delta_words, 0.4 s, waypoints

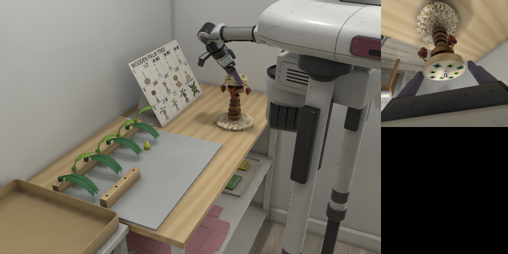R 176 563 1516, 51 85 14, -26 -1 97, 108. Base. Camera 774, 0 46 89, 100 1 0

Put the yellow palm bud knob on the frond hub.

R left 56 up 16 near 28 tipnear 1 ccw 9 tipleft 2 close 40
